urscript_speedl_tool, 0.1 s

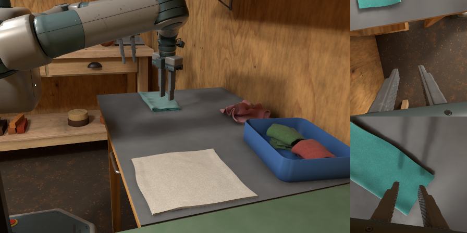R -24 349 1163, 1 100 8, 68 5 -73, 40. L -219 271 1484, 10 99 3, -94 10 -33, 40. Base. Camera 1203, 1 35 94, 100 -3 0

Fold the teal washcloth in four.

speedl(in_tool([-0.027, 0.033, 0.010, 0.06, -0.01, 0.60]), a=5) # right
rq_move(175) # right
speedl(in_tool([0.000, 0.000, 0.000, 0.00, 0.00, 0.00]), a=5) # left
rq_move(175) # left
set_base([0.000, 0.000, 0.00])
